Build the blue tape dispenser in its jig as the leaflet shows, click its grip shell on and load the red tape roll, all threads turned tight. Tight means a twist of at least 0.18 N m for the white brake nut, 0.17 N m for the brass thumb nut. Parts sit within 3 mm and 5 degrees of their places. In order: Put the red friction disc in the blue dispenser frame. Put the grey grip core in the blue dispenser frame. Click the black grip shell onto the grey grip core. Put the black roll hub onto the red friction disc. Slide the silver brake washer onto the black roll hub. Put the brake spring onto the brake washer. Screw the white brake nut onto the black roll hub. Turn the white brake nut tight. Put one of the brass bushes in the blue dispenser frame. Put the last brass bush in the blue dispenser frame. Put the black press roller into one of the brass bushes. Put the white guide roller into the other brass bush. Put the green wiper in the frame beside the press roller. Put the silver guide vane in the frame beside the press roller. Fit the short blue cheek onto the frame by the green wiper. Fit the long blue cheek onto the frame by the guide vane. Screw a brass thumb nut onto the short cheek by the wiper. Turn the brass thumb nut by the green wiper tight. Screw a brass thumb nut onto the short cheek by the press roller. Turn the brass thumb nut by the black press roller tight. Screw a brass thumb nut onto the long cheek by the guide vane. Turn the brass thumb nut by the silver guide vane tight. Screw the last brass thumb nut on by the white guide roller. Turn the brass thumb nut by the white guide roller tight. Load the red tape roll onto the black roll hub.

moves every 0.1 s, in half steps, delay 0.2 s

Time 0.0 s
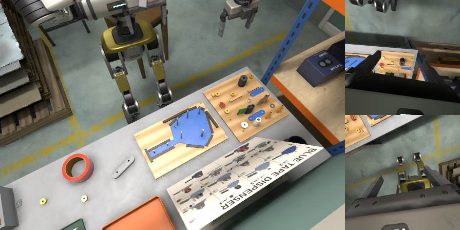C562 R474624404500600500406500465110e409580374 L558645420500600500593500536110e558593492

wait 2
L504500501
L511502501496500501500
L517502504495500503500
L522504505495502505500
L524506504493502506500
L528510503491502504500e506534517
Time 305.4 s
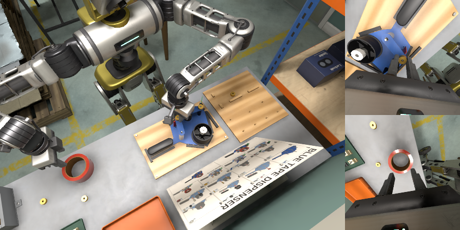C562 R402665297500600500464500593044e341630330 L500682341499600500419499559021e553623390

L500500500500450500511
L500500500500402500500
L500500500500386500500
L500500500502384501500e500494500
L500500500502384501500
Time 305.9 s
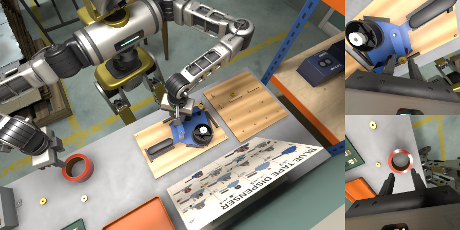C562 R402665297500600500464500593044e341630330 L500682341499600499400499504032e553623390

L500500500502386500500
L500502500502386500500
L500500500500384500500e500498500
L500500500500384500500
L500500500502386500500e500494500
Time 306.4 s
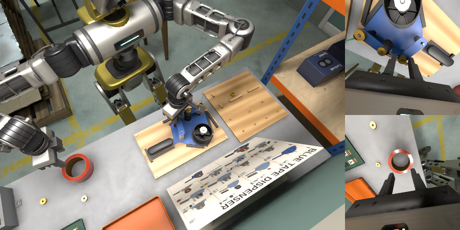C562 R402665297500600500464500593044e341629331 L499682341499600499452499412032e553623390

L500500500502386501500
L500498500502384501500
L500500502502384500500e500496500
L500502500502386500500
L500500500500386500500
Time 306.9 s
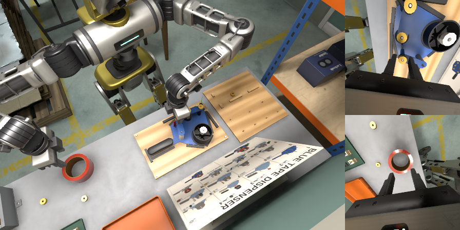C562 R402665297500600500464500593044e341629330 L500682341499600500547500412032e553622390

L500500500500384502500e500492502
L500500500502384501500
L500498498502384501500
L500500500502386500500
L500500500502386500500
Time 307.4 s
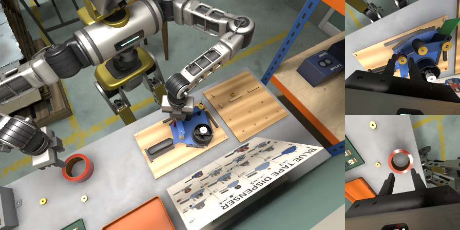C562 R402665297500600500464500593044e341630330 L499682341499600500599501514032e553621390

L500500500500384500500
L500500500500384500500e500496500
L500500500500386502500
L500500500500386502500e498492499
L500500500502384501500
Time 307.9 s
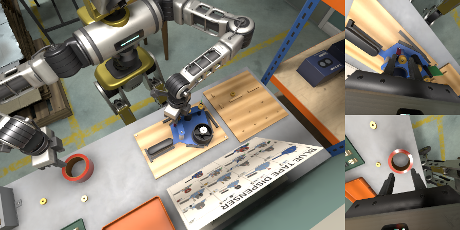C562 R402665297500600500464500593044e341629330 L500682341499600499533501594032e553621390

L500500500502392500500
L500500500500434500500
L500500500500478500500
hold
hold
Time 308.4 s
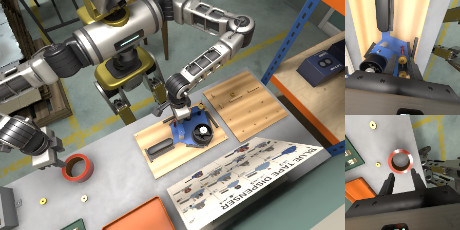C562 R402665297500600500464500593044e341629330 L500682341499600499460500592032e553620390

L500500500500550500483
L500500500498598500500e500502500
L500500500498614500500
L500502500498616499500
L500502500498616499500e500502500
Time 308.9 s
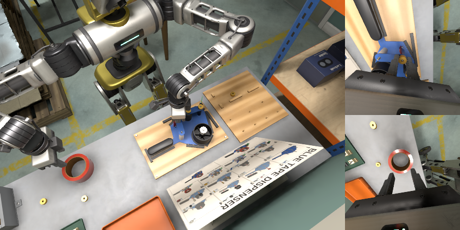C562 R402665297500600500464500593044e341629331 L500682341499600500518501598021e553621390

L500500500500616500500
L500502500500614500500
L500502500500614498500e500496500
L500502500498616499500
L500502500500616498500
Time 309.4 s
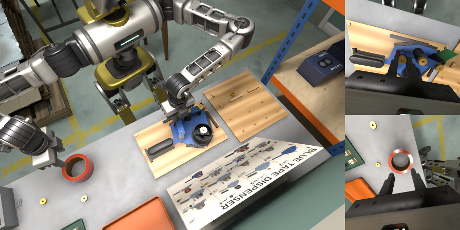C562 R402665297500600500464500593044e341629331 L500682341499600499596502528021e553621390

L500500500500616498500
L500500500498616500500
L500502500498614500500e500500500
L500502500500614498500
L500502500500616498500
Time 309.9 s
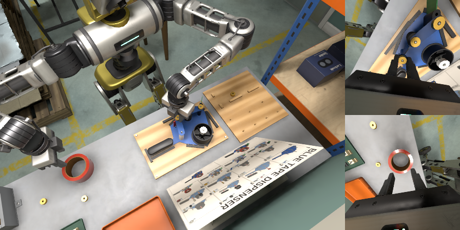C562 R402665297500600500464500593044e341629330 L500682341499600499568500427021e553622390

L500502500500616500500
L498502500498616500500e498498499
L498502500498616500500
L500500500500616500500
L500500500500614500500
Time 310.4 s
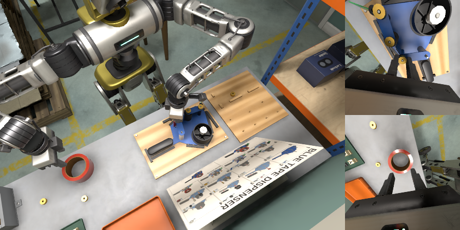C562 R402665297500600500464500593044e341630330 L500682341499600499465499406021e553622390

L498502500498614499500e500496500
L498502500498616499500
L500502500500616500500
L500500500500616500500
L500502500500616500500
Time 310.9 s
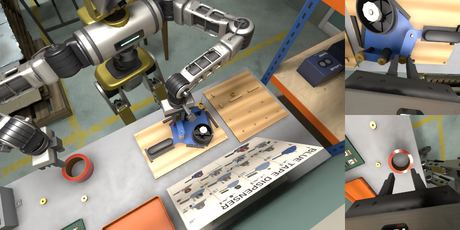C562 R402665297500600500464500593044e341630330 L500682341499600499401499489021e553623390

L500502500498606500500e500500500
L500502500498566500500
L500502500500524500500
hold
hold
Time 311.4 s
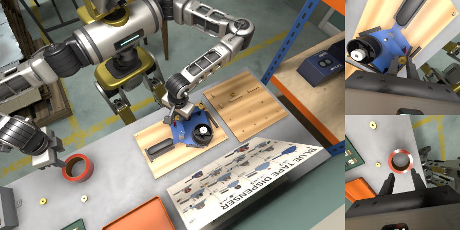C562 R402665297500600500464500593044e341629331 L500682341499600499419499559021e553623390

L500502500500450500511
L500502500502400500500
L500500500502384500500e500494500
L500498500500386500500
L500498500500386500500
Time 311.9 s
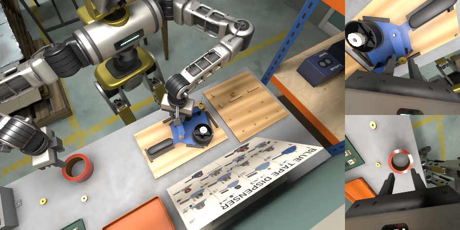C562 R402665297500600500464500593044e341629331 L500682341499600500401499515032e553624390

L500500500502386501500
L500500500502386501500e500496500
L500500500502386500500
L500500500502386500500
L500500500500386500500e500498500
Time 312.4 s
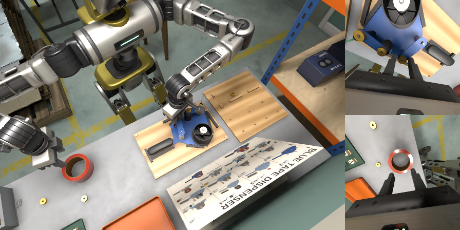C562 R402665297500600500464500593044e341629330 L500682341499600500450499413032e553623390

L502500500500386500500
L500500500502386501500e500498500
L500500500502386501500
L500500500502386500500e500496500
L500500500502386500500
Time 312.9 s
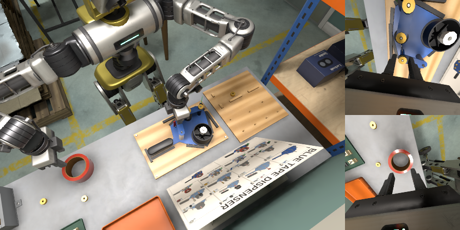C562 R402665297500600500464500593044e341629331 L500682341499600500545500410032e553622390

L500500500500386500500
L500500500500386502500e500492502
L500500500502386501500
L500500500502386500500
L500500500500394500500
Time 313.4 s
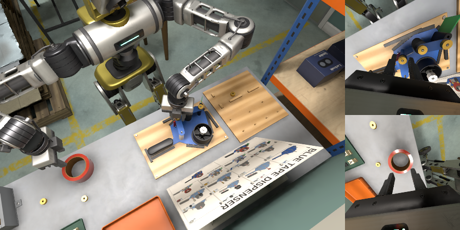C562 R402665297500600500464500593044e341630330 L500682341499600500600501509032e553621390

L500500500500434502500
L500500500500476502500
L500500500500496500500
hold
L500500500500508500468
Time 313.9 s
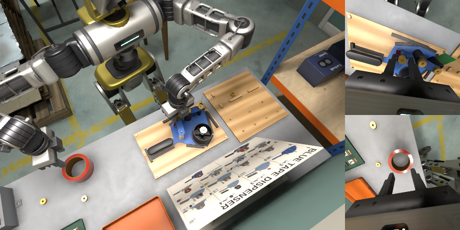C562 R402665297500600500464500593044e341630330 L500682341499600500582501558032e553622390

L500500500500546500500
L500500500500584500500e497498497
L500500500498600499500
L500500500498604499500
L500500500500606500500
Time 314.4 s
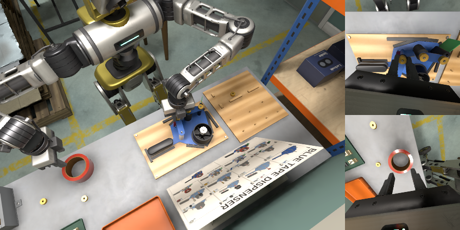C562 R402665297500600500464500593044e341629331 L500682341499600499600501508019e553621390

L500500500500604500500e500498500
L500500500500604498500
L500500500498604499500
L500500500498604499500
L500500500500604498500
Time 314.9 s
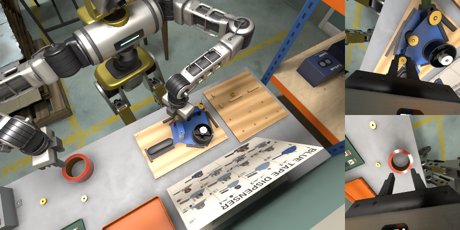C562 R402665297500600500464500593044e341629330 L500682341499600500561500420019e553622390

L500500500500604500500e500496500
L500500500498604500500
L500500500498604500500
L500500500500604500500
L500500500500606498500e497498497
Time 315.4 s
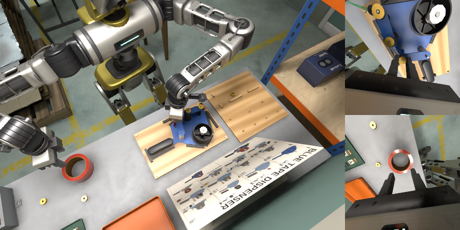C562 R402665297500600500464500593044e341629330 L500682341499600499466499406019e553623390

L500500500500606498500
L500500500500604500500
L500498500500596500500
L500498500498562500500
hold
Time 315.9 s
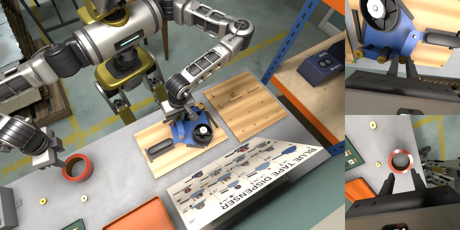C562 R402665297500600500464500593044e341629330 L500682341499600500403499475019e553624390

L500500500500506500500
hold
hold
L500500500500546498500e500490500
L500500500500580498500
L500500500500558500500
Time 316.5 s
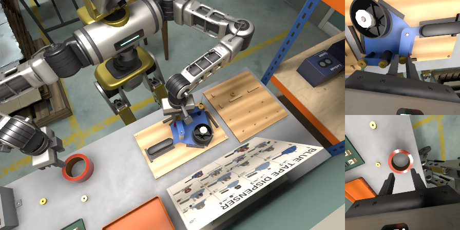C562 R402665297500600500464500593044e341630330 L500682341499600499400499497021e553623390

L500500500500522500500
hold
hold
L500500500500500500512
hold
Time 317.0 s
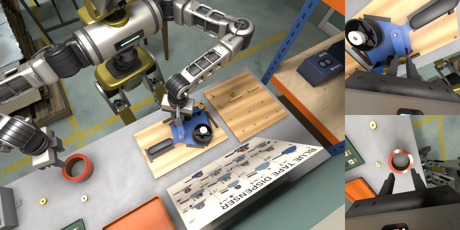C562 R402665297500600500464500593044e341630330 L500682341499600500403499523020e553623390

hold
hold
L500486502
L503464503
L519450512500476500500
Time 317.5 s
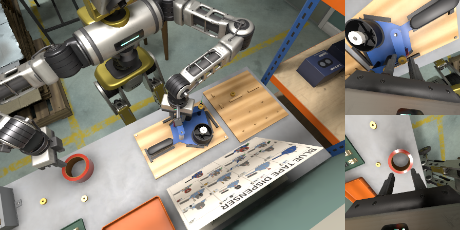C562 R402665297500600500464500593044e341630330 L500681341499600500403499523032e553622390

L546446526500438500500
L563460538500412500500e536474563
L570482542502404500500e536482569
L568496541502404500500e532492568
L566500539502404500500e527498567
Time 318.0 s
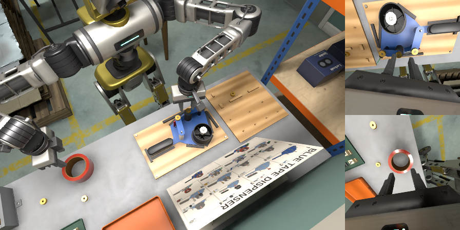C562 R402665297500600500464500593044e341629330 L512670348499600499407499464032e560616403

L563500538500404500500e520498563
L561500536500404500500e518500564
L558500535502402500500e512498555
L556500533502402500500
L556500533502404500500
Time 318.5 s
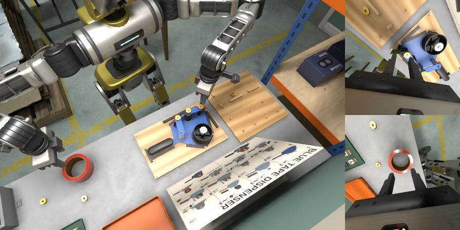C562 R402665297500600500464500593044e341629331 L530670359500600499473499404032e566616421

L556500533502404500500
L556500533500404500500
L556500535500404500500e502500555
L558500535502404500500e499496552
L558500535502402500500
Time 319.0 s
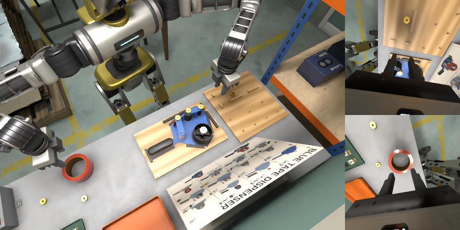C562 R402665297500600500464500593044e341629331 L545670368500600500561500421032e568617437

L558508535500402500500
L558520535500404498500
L548544527500404500500
L529570517500404500500
L515578509500416500500e500518506
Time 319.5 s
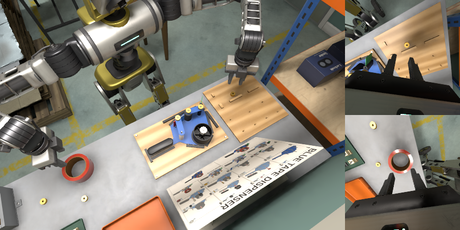C562 R402665297500600500464500593044e341630330 L561675377500600500600500503032e567620449

L505568503500440500500e501512496
L500550500500464500500
L498532500
L498520500
L500512500
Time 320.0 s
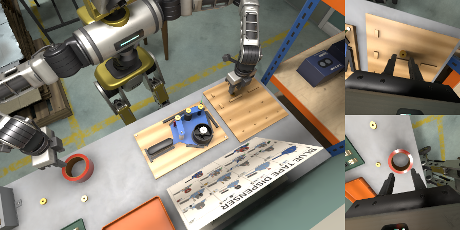C562 R402665297500600500464500593044e341629330 L563691378500600500587500550032e567624449

hold
L500502500
hold
hold
hold
L500510500
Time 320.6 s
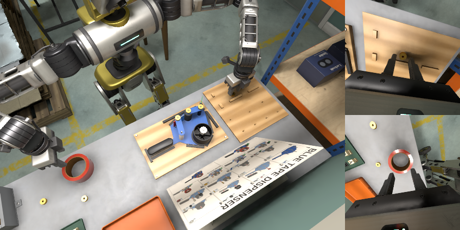C562 R402665297500600500464500593044e341629330 L563693378500600500587500550032e567625449

L500522502
L502524501
L502520500
hold
hold
